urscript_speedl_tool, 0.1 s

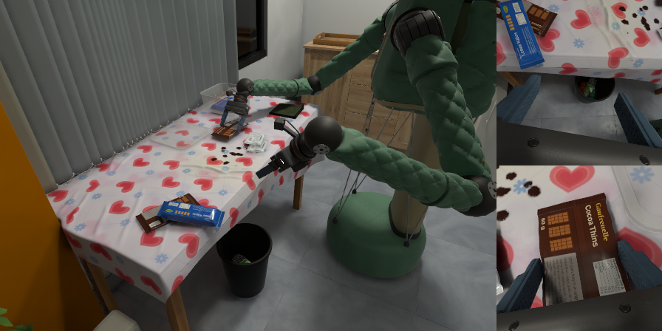R -104 647 1350, -36 71 -60, -86 0 52, 89. L 55 479 730, -52 71 47, 67 0 74, 89. Base. Camera 1430, -1 54 84, 100 3 0

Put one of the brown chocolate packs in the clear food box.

speedl(in_tool([0.118, -0.001, -0.118, 0.00, 0.00, 0.00]), a=5) # right
rq_move(52) # right
speedl(in_tool([0.000, 0.000, 0.000, 0.00, 0.00, 0.00]), a=5) # left
rq_move(48) # left
set_base([0.000, 0.000, 0.00])
